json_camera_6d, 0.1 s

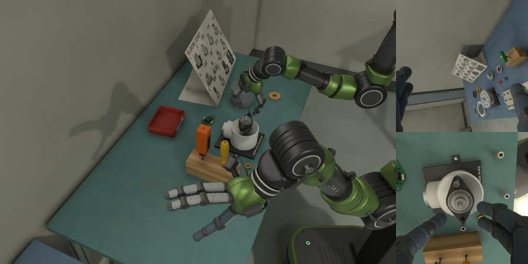R 191 -92 1350, 2 73 69, 90 29 -33, 40, tips 0 -29 145, 12 28 146, -12 28 147. L -18 161 659, -92 39 5, 30 62 72, 126, tips 0 75 145, 12 -74 147, -12 -74 147. Base. Camera 1888, 0 -72 -70
{"right": {"position": [0.191, -0.092, 1.350], "rotation": [0.443, -0.621, 0.647, 0.896, 0.294, -0.332], "gripper": 0.040, "thumb": [0.000, -0.029, 0.145], "index": [0.012, 0.028, 0.146], "middle": [-0.012, 0.028, 0.147]}, "left": {"position": [-0.018, 0.161, 0.659], "rotation": [-0.254, -0.676, 0.691, 0.304, 0.623, 0.721], "gripper": 0.126, "thumb": [0.000, 0.075, 0.145], "index": [0.012, -0.074, 0.147], "middle": [-0.012, -0.074, 0.147]}, "base": [0.000, 0.000, 0.000]}

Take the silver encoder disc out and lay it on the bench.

{"right": {"position": [0.191, -0.089, 1.354], "rotation": [0.446, -0.621, 0.645, 0.895, 0.300, -0.330], "gripper": 0.040, "thumb": [0.000, -0.030, 0.145], "index": [0.012, 0.028, 0.146], "middle": [-0.012, 0.029, 0.147]}, "left": {"position": [-0.018, 0.162, 0.658], "rotation": [-0.254, -0.676, 0.692, 0.305, 0.623, 0.721], "gripper": 0.126, "thumb": [0.000, 0.075, 0.145], "index": [0.012, -0.074, 0.147], "middle": [-0.012, -0.074, 0.147]}, "base": [0.000, 0.000, 0.000]}
